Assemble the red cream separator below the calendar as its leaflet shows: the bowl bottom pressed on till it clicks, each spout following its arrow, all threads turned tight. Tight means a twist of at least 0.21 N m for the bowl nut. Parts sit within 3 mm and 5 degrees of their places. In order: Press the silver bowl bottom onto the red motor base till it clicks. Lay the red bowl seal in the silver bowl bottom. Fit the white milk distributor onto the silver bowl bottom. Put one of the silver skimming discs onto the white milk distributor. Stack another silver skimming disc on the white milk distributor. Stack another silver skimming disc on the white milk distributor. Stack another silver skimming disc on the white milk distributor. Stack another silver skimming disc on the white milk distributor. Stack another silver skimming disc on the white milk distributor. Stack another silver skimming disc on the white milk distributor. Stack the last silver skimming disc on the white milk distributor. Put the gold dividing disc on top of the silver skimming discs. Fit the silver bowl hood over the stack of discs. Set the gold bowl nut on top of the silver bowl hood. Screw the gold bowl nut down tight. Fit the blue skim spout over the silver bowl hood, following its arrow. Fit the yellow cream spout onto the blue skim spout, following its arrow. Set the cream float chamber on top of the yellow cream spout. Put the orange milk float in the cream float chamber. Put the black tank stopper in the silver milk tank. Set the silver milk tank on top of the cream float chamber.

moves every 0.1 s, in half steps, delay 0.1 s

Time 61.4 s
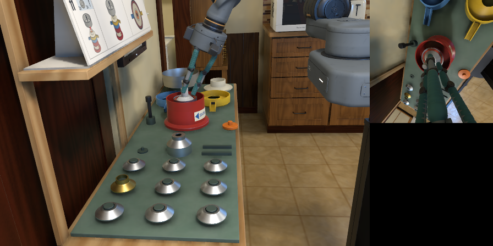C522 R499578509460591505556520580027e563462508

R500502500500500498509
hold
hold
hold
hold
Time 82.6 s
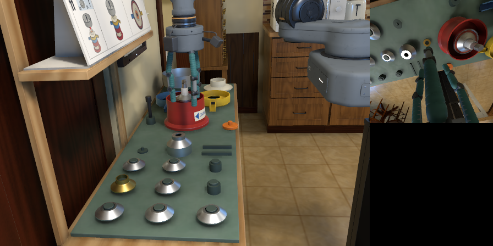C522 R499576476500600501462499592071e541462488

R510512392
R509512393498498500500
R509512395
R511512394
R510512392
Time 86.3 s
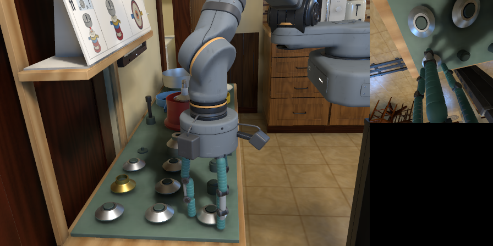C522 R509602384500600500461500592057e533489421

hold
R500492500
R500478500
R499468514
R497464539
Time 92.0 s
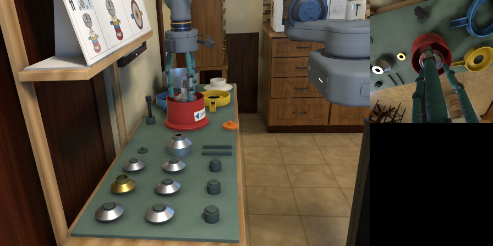C522 R496582509500600499461501592075e539467507

hold
R500492500
R500478500
R499468494
R501464484
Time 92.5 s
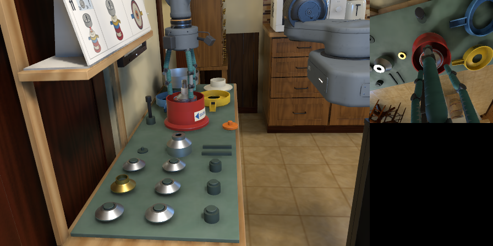C522 R496578509500600499461501592080e540466507

R501472459501500504500
R502490422501500508500
R501506398502500510500
R498512392502500512500
R497514395502500512500
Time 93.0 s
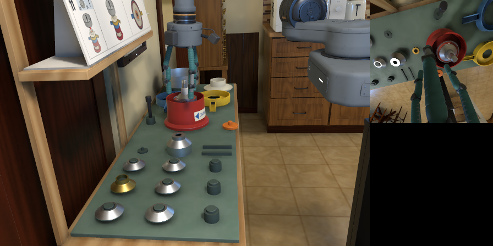C522 R496575491494600501461497592080e544461498

R497514395501500514500
R494516393501500516500
R494516393501500516500
R492518394501500516500e498516435
R489522396501500516500
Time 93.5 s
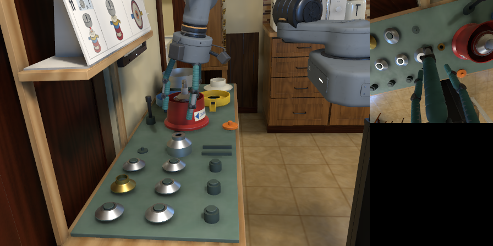C522 R495579463480598503462489592080e543461481

R485524399499500514500
R479526400498500513500
R471528412500500510500
R466528435499500508500
R469526463499502506500
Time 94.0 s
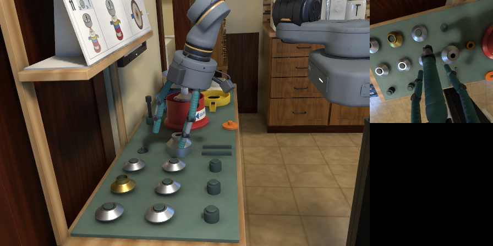C522 R490586437469595504463484592080e540470462

R477524486
R487520498
R494514501
R498510502500498502500
hold
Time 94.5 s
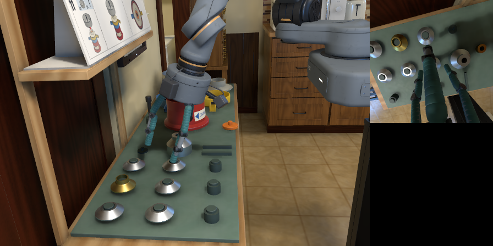C522 R485592434467594504464483592080e536476457

hold
hold
hold
R498514500
R496528501
R494534501
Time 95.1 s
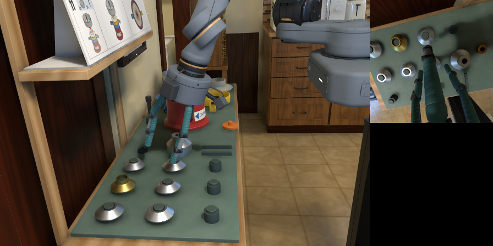C522 R485593434466594504464483592080e536477457

R496530501
R498524500
R498516500
R500508500
hold
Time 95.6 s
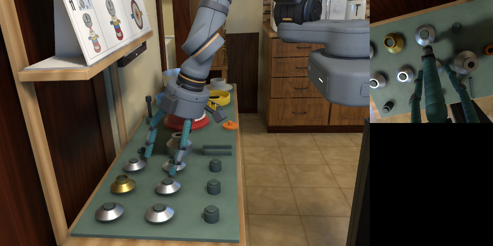C522 R484601434466594505464483592080e534483455

hold
R500500500
R500500500500500500476
hold
R500500500
hold
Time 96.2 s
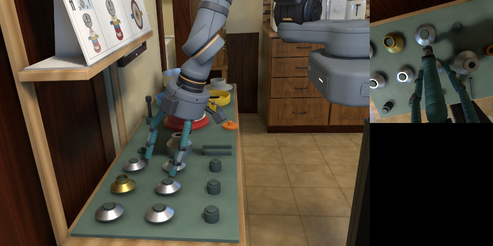C522 R484601434466594504464483592075e534483456

hold
hold
hold
hold
R500498500
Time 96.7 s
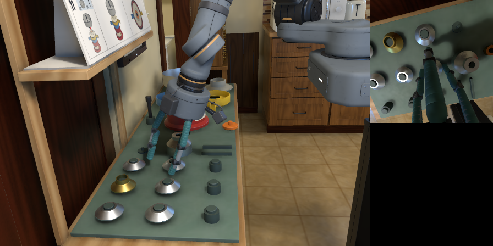C522 R484601434466594504464483592068e534483455

R500486500
R500470502
R503454516
R504444532
R505438558
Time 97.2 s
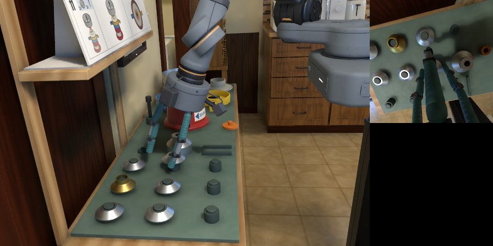C522 R485595435466594504463483591068e536478458

R507438580
R509444592
R512450595
R510452598
R510456600
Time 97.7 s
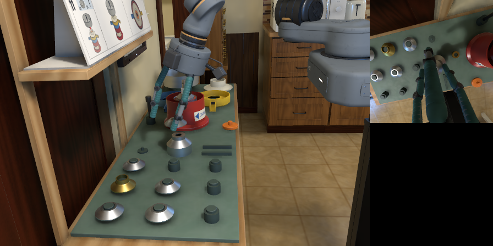C522 R487579456466594504464483592068e544465475

R510458600
R508460600
R509462602502502500500
R511464604
R511466604
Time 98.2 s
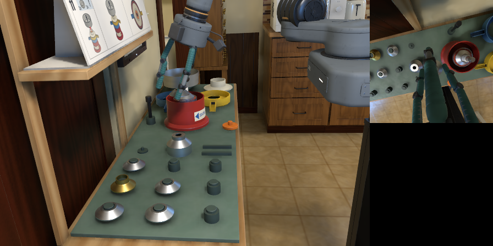C522 R489568482466594504464483592068e554456493

R511468602
R509474590
R508484574
R504502544
R499516518
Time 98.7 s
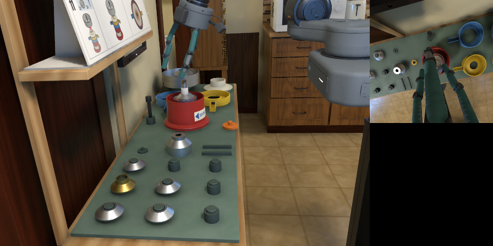C522 R492560507466594504464484592068e564454505

R498520502
R498514500
R500508500
hold
hold
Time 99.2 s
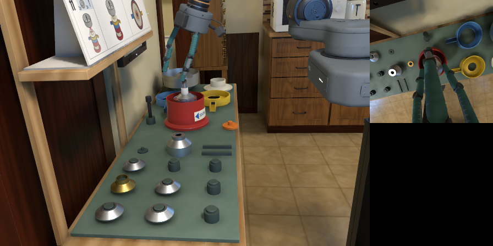C522 R492564509466594504464483592068e561456506

hold
R500506500
R500514500
R500526498
R500534498
R500538500
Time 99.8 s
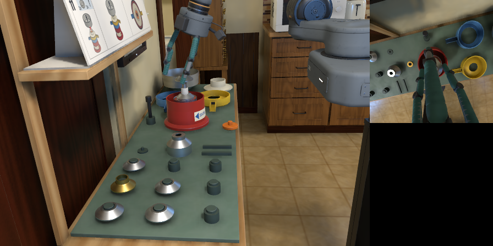C522 R492567509466594504464483592068e559456506

R500538500
R500536500
R500530500
R500522500
R500514500
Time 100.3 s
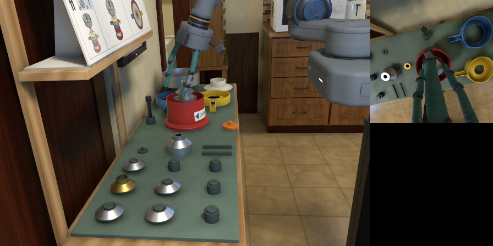C522 R492577509466594504464483592068e552460506

R502510500
R500508500
hold
hold
R500502500500500500512
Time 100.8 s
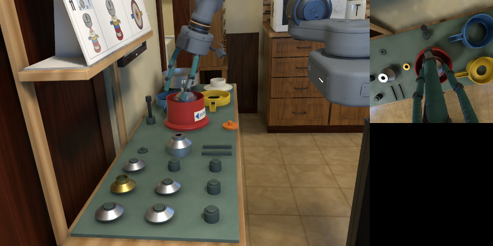C522 R492579509466594504464483592068e550461506

hold
hold
hold
R500496500
R500484500
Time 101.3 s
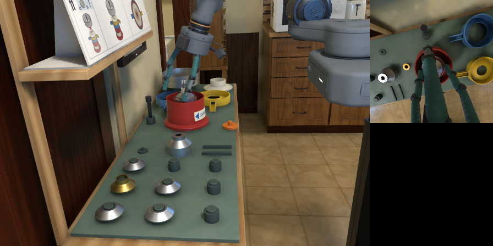C522 R492580509466594504464483592080e550461506

R502470500
R507458497
R512452488
R515458463
R516468434
